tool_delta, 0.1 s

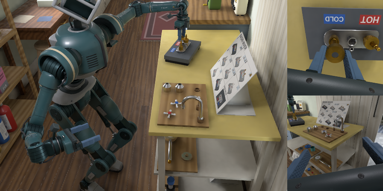R -242 769 797, 84 7 54, 54 -23 -81, 110. L 209 798 1681, 0 100 1, 60 -1 80, 36. Base. Camera 952, -3 60 80, 100 5 0

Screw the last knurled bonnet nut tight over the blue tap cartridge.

L499498503500500500489
